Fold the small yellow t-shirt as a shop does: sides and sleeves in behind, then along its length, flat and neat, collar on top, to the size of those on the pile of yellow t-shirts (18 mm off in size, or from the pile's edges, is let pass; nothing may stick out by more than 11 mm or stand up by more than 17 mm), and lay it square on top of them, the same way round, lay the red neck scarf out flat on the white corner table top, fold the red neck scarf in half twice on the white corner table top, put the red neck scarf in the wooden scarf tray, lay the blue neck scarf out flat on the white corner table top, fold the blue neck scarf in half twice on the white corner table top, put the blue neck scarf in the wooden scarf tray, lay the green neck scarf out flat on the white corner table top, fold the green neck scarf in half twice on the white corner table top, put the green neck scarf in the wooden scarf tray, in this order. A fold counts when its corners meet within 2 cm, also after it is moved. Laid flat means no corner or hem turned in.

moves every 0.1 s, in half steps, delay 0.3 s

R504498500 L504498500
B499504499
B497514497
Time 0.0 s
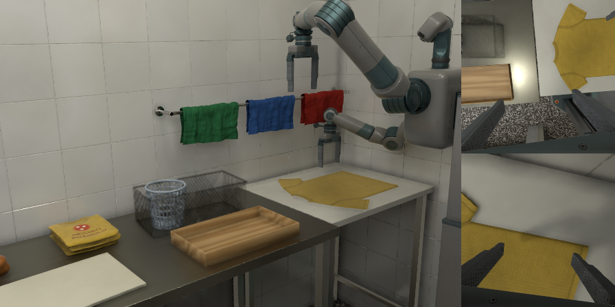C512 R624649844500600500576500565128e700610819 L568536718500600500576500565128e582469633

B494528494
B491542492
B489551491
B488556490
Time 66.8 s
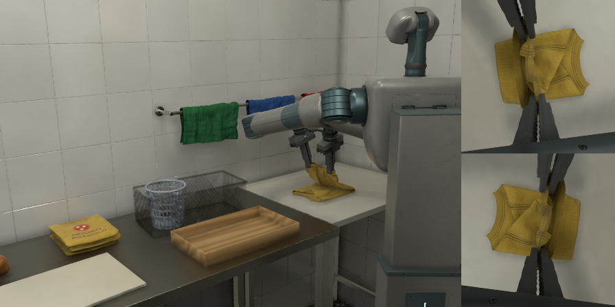C512 R608636760509596527577476559005e681591716 L589636785527596505423524441005e521570712

R584498523500512500500 L593498532500512500500e585496553 B495505524
R584498523500514500500 L595496532500512500500 B495505524
R584498523500514500500 L593496532502512500500 B495505524
R582498523500512500500e563500511 L593496530502512500500 B495505524
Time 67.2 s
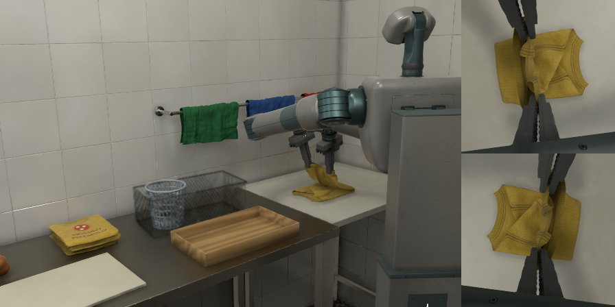C512 R608636760510596527576475560005e680592718 L588636785527596505424524440005e524571709

R580496523500512500500 L591496531502512500500 B495505523
R576496522500512500500 L587496529500512502500 B495505522
R572498522500512500500 L583498529500512502500 B496504520
R568498518500510500500 L578498526500510500500 B496504519
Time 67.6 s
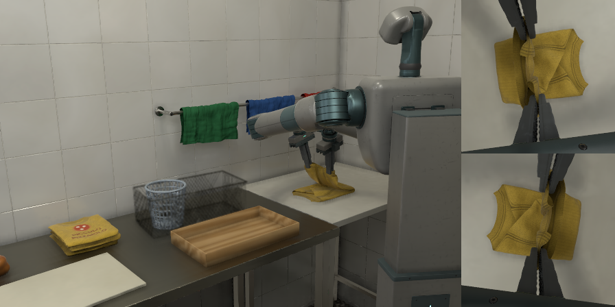C512 R608636760509596527577476560005e680594720 L588636785527596505424524440005e527570707

R564498519500510500500 L572498524502510500500 B496503517
R557498515500508500500 L564498521502508500500 B497503516
R549498514502508500500 L556496517502506500500 B498503513
R543500512502506498500 L548496516500506500500 B498503511
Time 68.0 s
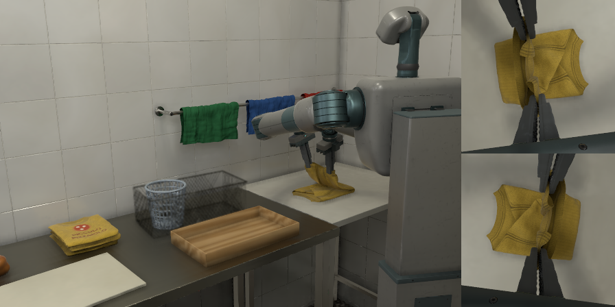C512 R608636760509596527577476559005e681594722 L588636785526596505423524441005e532569705

R535500509500506498500 L539498513 B498502509
R527498506 L529496510500504500500 B498501507
R520496502 L520498504 B499501504
R512496501
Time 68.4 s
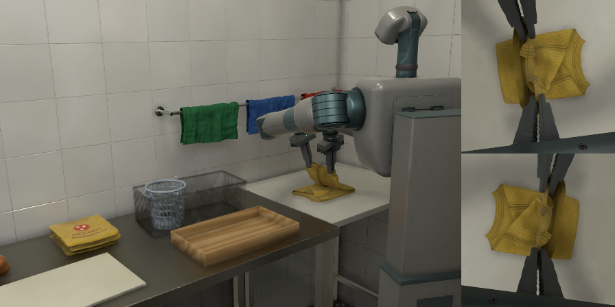C512 R609636761509596527577476559005e682595722 L589636785527596505423524441005e536569704

L508498499
hold
hold
hold
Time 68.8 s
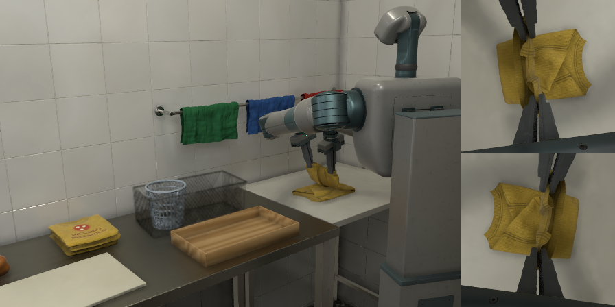C512 R610636761510596527577475559005e682595723 L590636786527596505423524441005e538568704

L500496496
hold
hold
hold
R496502494502500498500 L495502492502500498500
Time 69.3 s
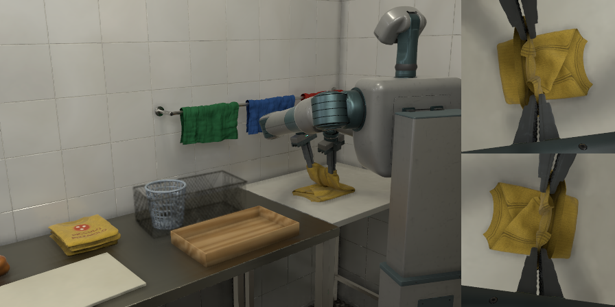C512 R610636761510596527577475559005e682595723 L591636786527596505423524441005e539568704

R491506491506500496500e486488505 L491506489506500496500
R485512485507500491500e481478510 L485512485507500491500
R478514482509500489500e475468514 L483514483509502487500
R476520480509502487500e467466515 L478518482509502485500
R474522480511502485500e461466513 L478522480511502485500
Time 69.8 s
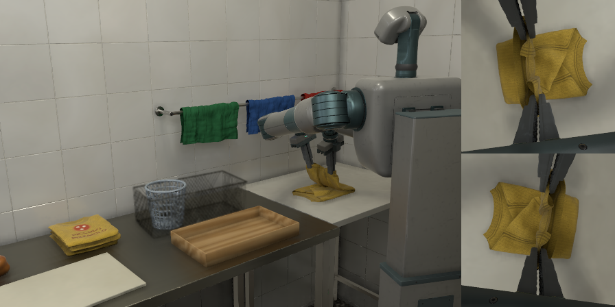C512 R609636760511595528577474558005e681595723 L590636785528596506423526441005e537569703

R476526478513502485500e455466510 L476526480513500483500
R476528478513500483500e448466506 L476530478513500483500
R476530480513500483500e444468503 L476530478514500481500
R476532480513500483500e440470501 L478532480514502481500
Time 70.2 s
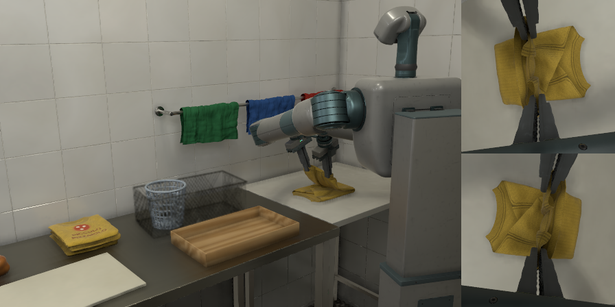C512 R605640758519592533575465556005e677590725 L586640783535593511425535444005e529574698

R478534482515500483500e438472497 L480534482514502481500
R480534482515500483500e435474493 L481534484515500483500
R485534485513500483500e433478490 L483536483513500483500
R487534487513500485500e441490485 L485534485513500483500
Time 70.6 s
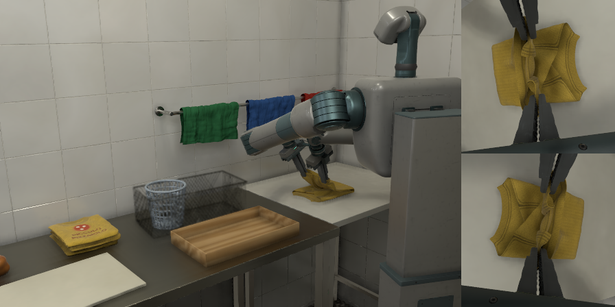C512 R601645754528587540571453553005e668585726 L582645780544588518429546447005e520581690

R489532489511500485500 L489534487513500485500
R491530489509500487500 L491530489511500487500
R493526491509500489500 L493526491509500489500
R495522492507500491500 L493520493507500489500
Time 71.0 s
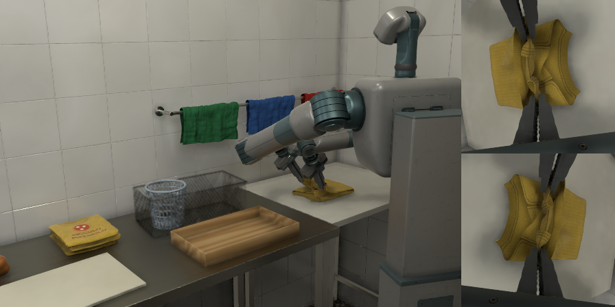C512 R598651753535582546566444549005e658581724 L579651778552582523433556450005e515588682

L498514494505500494500
hold
hold
hold
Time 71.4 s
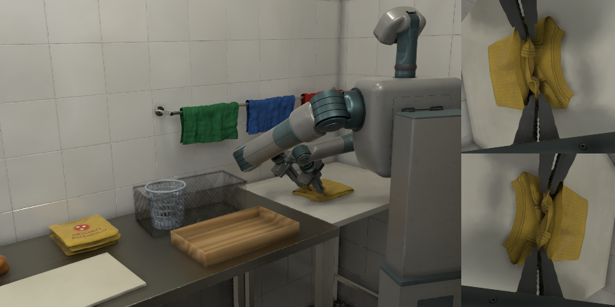C512 R596656751541576550562437546005e652583721 L577656776558577527438563454005e513593677

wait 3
R502500496
hold
hold
R502498498
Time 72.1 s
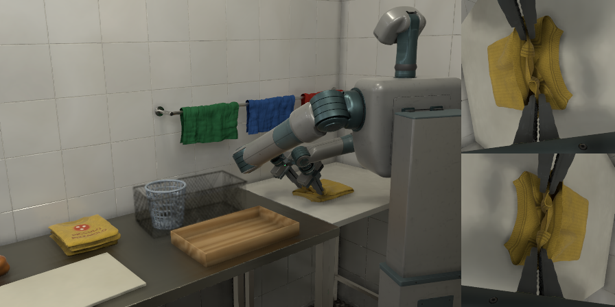C512 R596656751541576550562436546005e651584720 L577657776558576528438564454005e513595676

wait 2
R498498496 L500496496
R495498492502500500510 L495496492500500500510
R495496492
R496494494500500500517 L495494492500500500507
R498492496500500500500 L498492494
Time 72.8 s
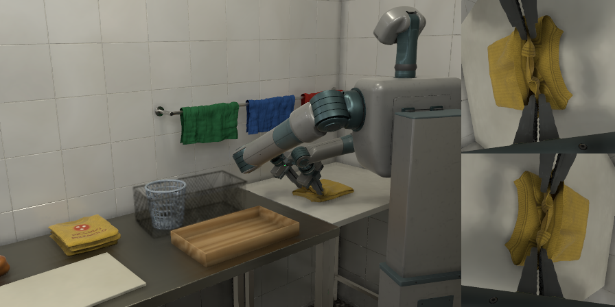C512 R596657751541576550562436546005e651584720 L577656776558576528438564454005e513594676

R498490496500500500504 L498490494500500500504
R495490492 L495488492
R491488489 L491488489
R485486483 L485486483
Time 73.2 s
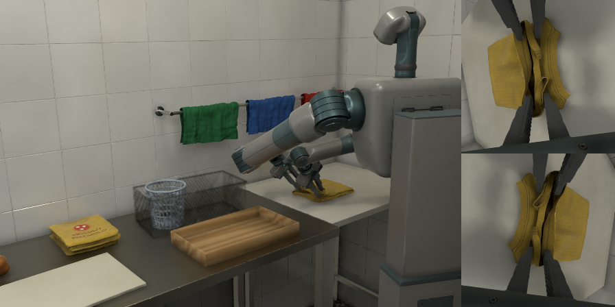C512 R595656750541576550562436546022e649584719 L576656775559576528438564454022e512594675

R478482480 L478484480
R472480476 L472480476
R470476474 L468476473
R472476474498500504500e473480494 L472474474498500504500
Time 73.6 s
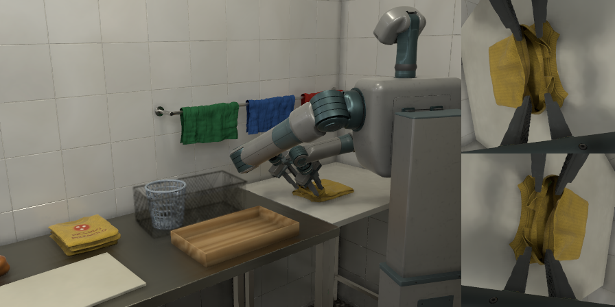C512 R593655749542576550562436546025e648584719 L574655774559576528439564454026e510594674

R476474476495500508504e484470505 L474474478495500508504
R480474482491500513500e499462516 L481472484491500513500
R485474483487500517500e510458523 L481474486485500517505
R487474485484500519500e522462526 L485474487484500519500
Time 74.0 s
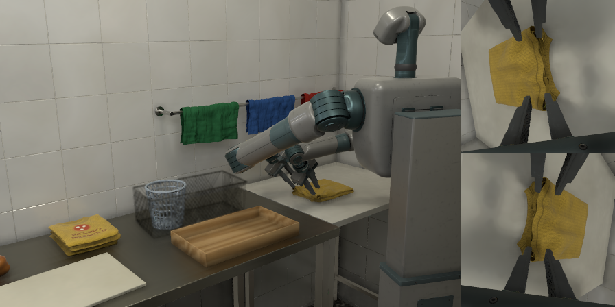C512 R588651745541576550562436546026e643582717 L569651770558576528438564454026e505592670

R489472485484500521504e528464528 L485472487484500521500
R489476485484500521500e530474524 L487476487484500521500
R491476485484500521500 L487476489486500521503
R495478486486500519500 L489478491486500519500
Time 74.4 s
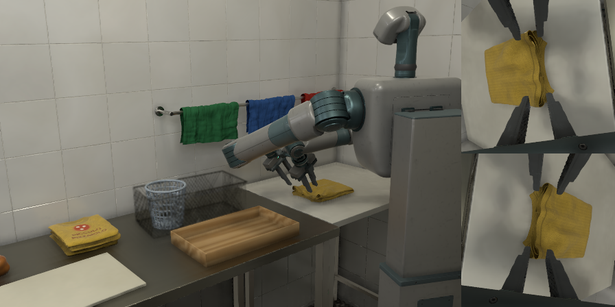C512 R585648743536581547566443549030e645576721 L566648768553581524434557451032e503587672

R497480488487500517500 L493480493487500517500
R499482492489500515500 L496482494489500515500
R499486492491500511503 L498484496491500513500
hold
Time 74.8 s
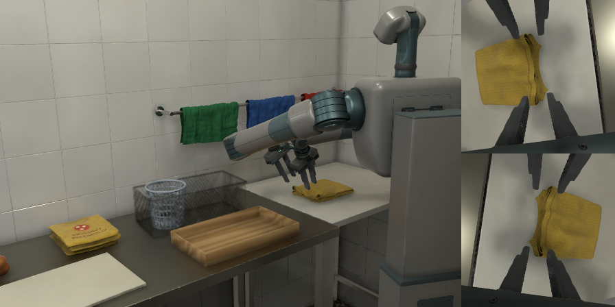C512 R583644741526588539572455553034e650573724 L564644767543589517428545447035e504581676

R502494496496500504500
hold
L502498496500500502500
R504498498
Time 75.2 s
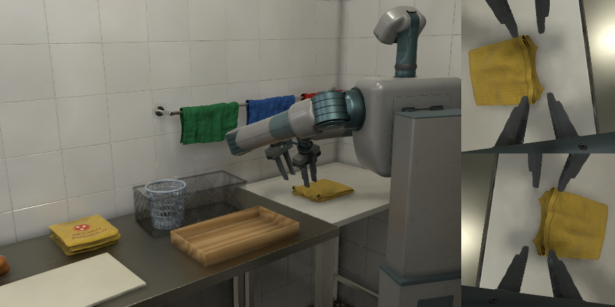C512 R582642739518592533575465556037e654572726 L563642766535593511425535444035e505578680

hold
hold
hold
R508502503498502500500 L508500503498500502503
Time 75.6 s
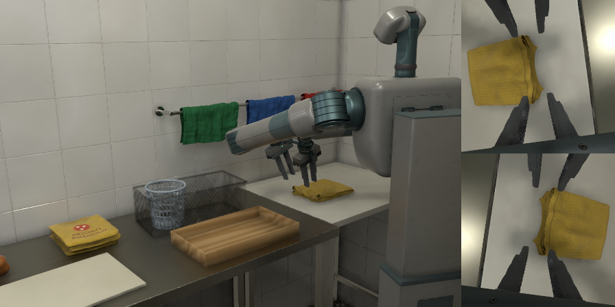C512 R582642739518593533575466556037e655572726 L562642766535593511425534444035e505577680

R517506509494502502504 L517506509499500506506
R525512514492502503500 L525510516499500508500
R530516518488502505504 L530516520499500512504
R532522519486502505500 L530520522497498514500
R532524519485502507504 L532524519497498514504
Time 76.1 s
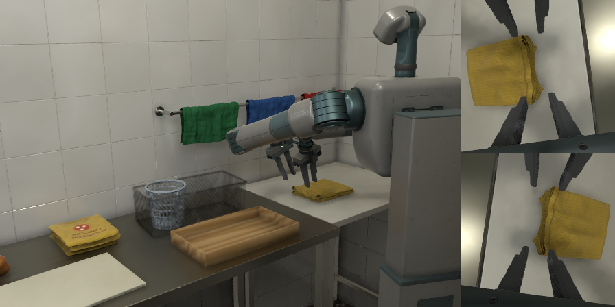C512 R583642740518593532576467556041e656573727 L563642766534594510424533444041e507577681

R530528518485502507500 L528528518497498516500
R527532514485502507504 L525530516497498516504
R521536510485502507500 L519534512496498518500
R516538505485502507500 L513536509496498518500
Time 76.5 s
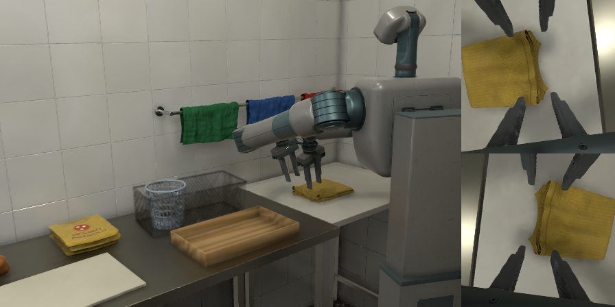C512 R587646743515596525577473557049e662575728 L567646770527596509423527443049e513577687

R510538501486502505500 L506538503
R506538499 L504538500
R504538498 L502538498
R500536498 L502536498e514512503
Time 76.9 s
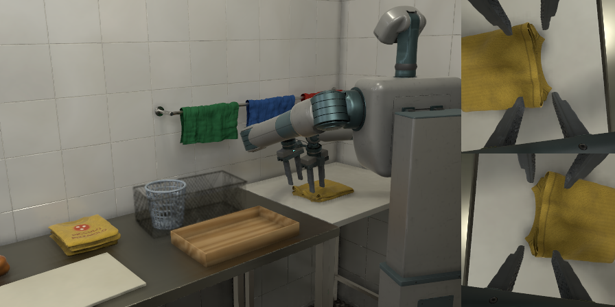C512 R591651745512598516579481559053e668578728 L571651772518598507421518442053e521578691

R502532498e496512494 L500532498
R502528498 L502526498
R502524498 L502522498
R502520498 L502518498
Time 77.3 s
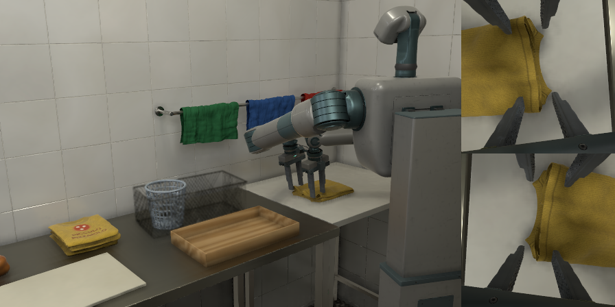C512 R591658745511599512579484559053e668582727 L571658773515599506421516441053e523580692

R502516498 L502516498
R502512498 L502512498
R502508498 L502510498
R502506498 L502506498
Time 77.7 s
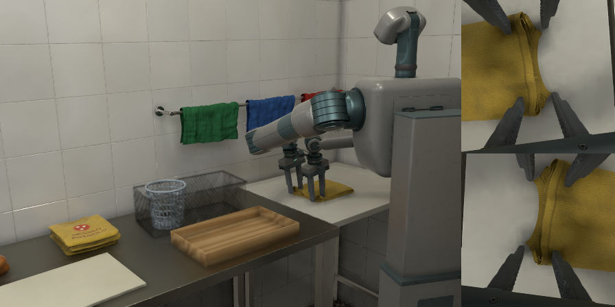C512 R591662745511599512579484559053e668584726 L571662773515599506421516441053e524582692

hold
hold
hold
hold
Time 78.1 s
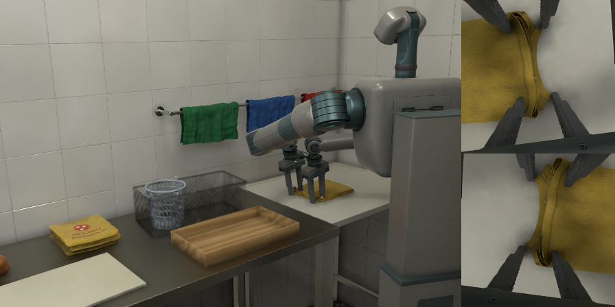C512 R591664745511599512579484559053e668584726 L571664773515599506421516441053e525583692

hold
L500500498
hold
L500502498
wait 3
R504504500502500500496 L502502500502500500495
R506504501502500498492 L504504500502500500490
R508506503 L506504501502500498500
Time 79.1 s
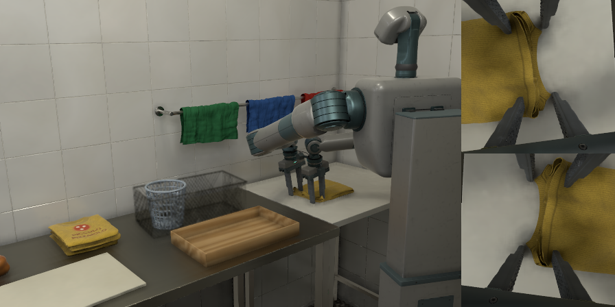C512 R591664745511599512579484559053e668585726 L571664773515599506421516441053e525583692

R508506503504500496487 L506502501502500498496
R510506505 L508504503502500496500
R512506505504500496482 L508502503502500496495
R513504507504500496500 L510504505
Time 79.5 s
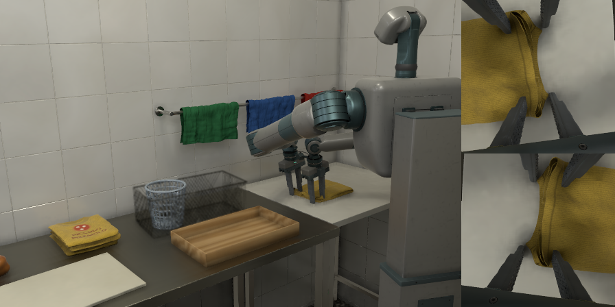C512 R591664745511599512579484559053e668584726 L571664773515599507421517441039e525583692

R513504507504500496494 L510504505504500498495
L512504505504500496500
R510504505504500496495 L510504505504500496494
R513504507 L510504505
